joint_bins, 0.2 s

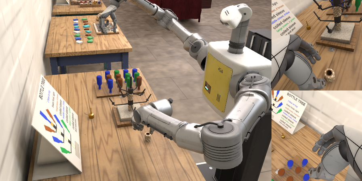R joints 38 97 -4 88 115 -88 4, 527 -560 1130, -12 25 -96, 96 26 -6, 41, tips 14 22 134, 26 79 136, 7 79 135, -11 44 71. L joints 77 62 -83 118 -96 35 -145, 463 37 845, -25 -24 -94, -70 71 0, 46, tips 13 -19 134, 26 -82 136, 7 -82 136, -11 -44 71. Torso joints 596. Base. Camera 737 971 1577, -21 -85 -48, -97 23 1

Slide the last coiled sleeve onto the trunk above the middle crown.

128 128 128 128 128 128 128 101 128 128 128 128 128 128 128 128 128 128 128 128 122 118 122 129 101 124 148 89 129 125 128 128 132 128 128 132 128 128 128 128 128 128 128 128
